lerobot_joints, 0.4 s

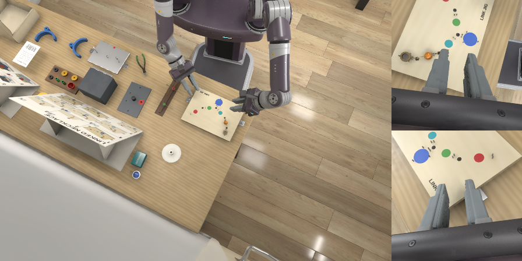R joints -11 -19 79 91 -73 -31 -141, 419 -7 853, 44 59 -68, 80 -60 -1, 26. L joints 19 5 70 48 -140 -77 -126, 460 184 901, 0 -66 -75, -100 0 0, 25. Torso joints 603. Base. Camera 955 234 2109, -28 -14 -95, -28 96 -5
{"right_j1.pos": -10.8, "right_j2.pos": -19.0, "right_j3.pos": 79.3, "right_j4.pos": 90.9, "right_j5.pos": -72.9, "right_j6.pos": -31.4, "right_j7.pos": -140.9, "right_grip.pos": 27, "left_j1.pos": 19.5, "left_j2.pos": 5.1, "left_j3.pos": 70.4, "left_j4.pos": 47.6, "left_j5.pos": -140.4, "left_j6.pos": -76.6, "left_j7.pos": -126.1, "left_grip.pos": 26, "t1.pos": 602.7, "forward.pos": 0.0, "left.pos": 0.0, "turn_left.pos": 0.0}

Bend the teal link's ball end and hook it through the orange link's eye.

{"right_j1.pos": 11.4, "right_j2.pos": -15.2, "right_j3.pos": 74.3, "right_j4.pos": 96.5, "right_j5.pos": -101.1, "right_j6.pos": -48.7, "right_j7.pos": -146.9, "right_grip.pos": 27, "left_j1.pos": 19.3, "left_j2.pos": 5.3, "left_j3.pos": 70.1, "left_j4.pos": 47.5, "left_j5.pos": -140.7, "left_j6.pos": -76.7, "left_j7.pos": -125.6, "left_grip.pos": 26, "t1.pos": 602.1, "forward.pos": 0.0, "left.pos": -0.1, "turn_left.pos": 0.0}
